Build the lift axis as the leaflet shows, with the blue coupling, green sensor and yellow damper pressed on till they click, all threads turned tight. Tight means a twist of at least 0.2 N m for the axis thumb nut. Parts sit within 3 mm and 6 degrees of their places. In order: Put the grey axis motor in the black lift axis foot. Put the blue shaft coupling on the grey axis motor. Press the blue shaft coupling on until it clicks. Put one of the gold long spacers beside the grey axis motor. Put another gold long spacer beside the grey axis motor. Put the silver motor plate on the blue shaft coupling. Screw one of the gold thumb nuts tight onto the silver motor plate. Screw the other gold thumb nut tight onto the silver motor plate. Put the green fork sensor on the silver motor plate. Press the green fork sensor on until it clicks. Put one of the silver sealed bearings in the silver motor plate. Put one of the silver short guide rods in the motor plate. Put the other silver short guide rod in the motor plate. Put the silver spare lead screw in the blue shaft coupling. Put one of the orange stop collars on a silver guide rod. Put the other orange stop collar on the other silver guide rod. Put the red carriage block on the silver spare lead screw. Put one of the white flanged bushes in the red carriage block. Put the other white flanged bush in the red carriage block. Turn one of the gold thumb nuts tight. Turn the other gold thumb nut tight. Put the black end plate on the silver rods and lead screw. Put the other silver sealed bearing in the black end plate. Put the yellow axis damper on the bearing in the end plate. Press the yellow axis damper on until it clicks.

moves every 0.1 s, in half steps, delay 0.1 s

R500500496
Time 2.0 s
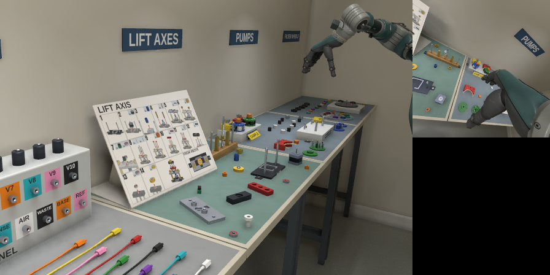C516 R607539633499600500429499571096t515488623i521606624m504606625r487607622l472604602e688505668

hold
Ri501500500r500489501l500498501
Ri502500500m501500500r500458494l502476507
Rm502500500r502436467l506446496
Rm502500500r503449447l507439468
Ri501500500r502476456l504462454
Rl502488463
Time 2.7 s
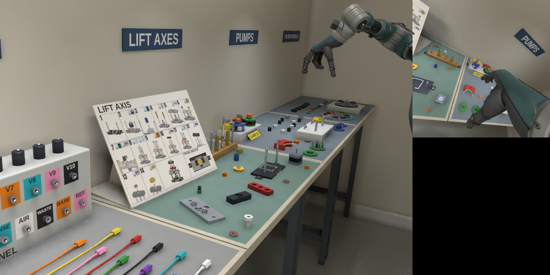C516 R607539633499600500429499571096t515488623i523606624m506606625r490540581l478542587e688505668

Rl500500483
Ri500498501r500501495l501500494
R498508496t500506501i500491501m500494500
R495524492t500511501i500486501m500488500
R491546489500498500500t500511501i500488500m500488500r500500499
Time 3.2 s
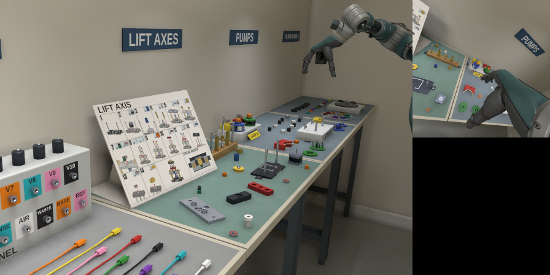C516 R607539633499600500429499571096t515489623i524602625m506605625r490540567l479539560e688506668

R485564487500496500500t500513500i500490499m500488500
R483576485t500513500i500489500m500488500
R483580485500498500500t500512500i500495500m500488500
R485580485500496500500t500506500i500495500m500495500
R485580485t500501500i500499500
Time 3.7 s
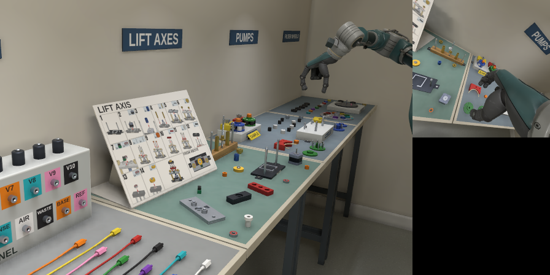C516 R603556630500600500428500569060t515509624i524583625m506585625r490540566l479539559e683513669

R485578485500498500500t501512499i500492500m500495499r500500498l500500499
R483578483500498500500t500501500i500499500m500498500r500500499l500501500
R483578483502496500500t500511499i500494500m500493499r500500499l500500499
R483578485t499495500i500503500m500501500r500500501l500500501
R485578485500496500500
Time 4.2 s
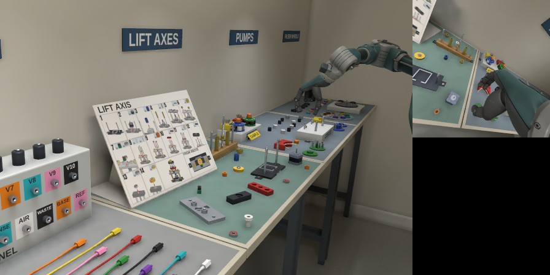C516 R599576627500600500426500567048t515516624i524579625m506580625r490540565l479539559e676523669

R485578485
R485580485500496500500
R483578485
R485568487
R489552489500498502500
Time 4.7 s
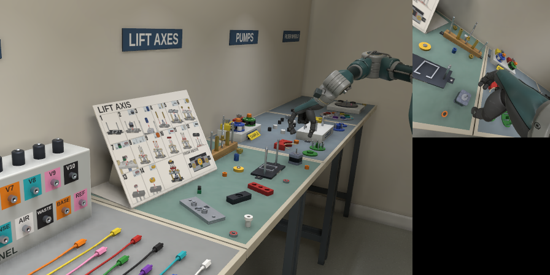C516 R595597624500600500424500565053t514512624i524581625m506581625r490540566l478539560e670534667

R493532492
R498514494
hold
hold
hold
hold
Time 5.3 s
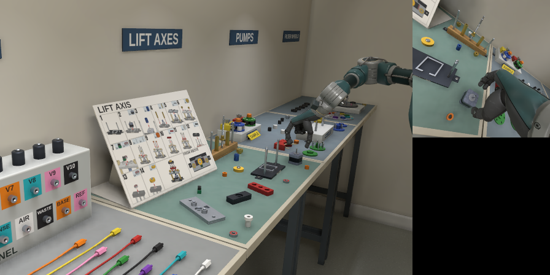C516 R593605622500600500423500564054t514512624i524581625m506581625r490540566l478539560e668539666

hold
R500498496
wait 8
R498526498500502498500
R496550500
R498556498
R498540498
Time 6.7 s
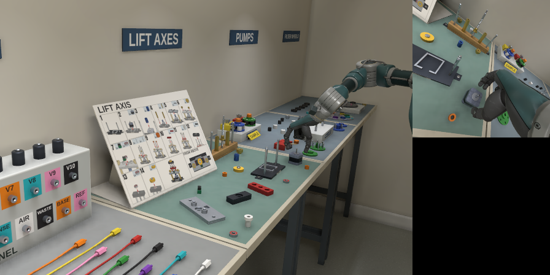C516 R592611623501600500424501565054t514512624i524581625m506581625r490540566l478539560e667542666

R500526498
R500516498
hold
hold
hold
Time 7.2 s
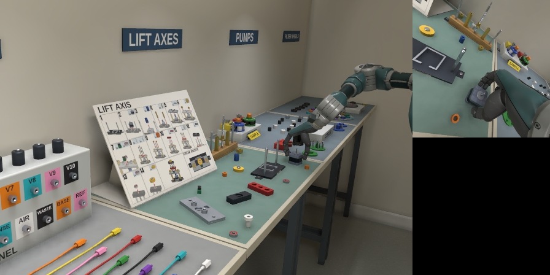C516 R592616623500600500424500565054t514512624i524581625m506581625r490540566l478539560e666545665

Rt501506500i500495500m500496500
hold
Ri500495500m500496500
Rt500504500i500495500m500496500
Rt500503500i500495500m500496500
Rt500503500i500495500m500496500
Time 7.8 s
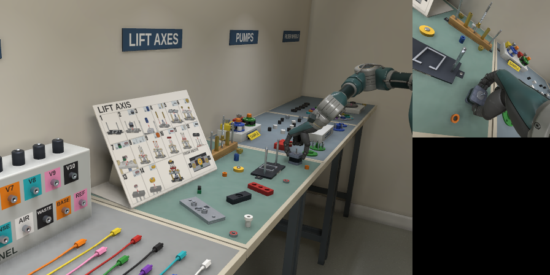C516 R592616623500600500424500565041t515519624i524575625m506575625r490540566l478539560e666545665

Rt500499500i500500499m500496500
Rt500503500i500498500m500499500
Rt501511498i500495499m500497499r500500498l501500498
Rt501519496i499491498m500494498r500500497
Rt501520496i499490498m500492498l501500497
